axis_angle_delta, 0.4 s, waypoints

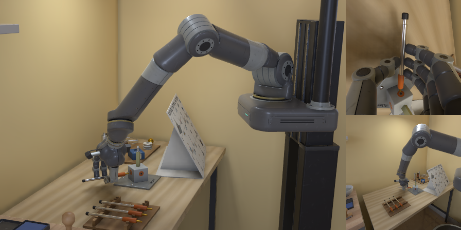R 651 -38 49, 21 -49 -85, 36 -77 53, 3, tips 0 -17 175, 30 10 178, 0 10 178, -30 10 178. Base. Camera 544 1617 656, -8 -97 -22, -100 8 2

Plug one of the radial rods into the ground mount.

position: -0.1 -0.1 -0.1; rotation: -0.50 -0.83 0.24 0.3; gripper: 0.0; thumb: 0.0 2.7 -1.4; index: 0.0 -1.4 -0.7; middle: 0.0 -1.4 -0.7; ring: 0.0 -1.5 -0.7
base: 0.0 0.0 0.0
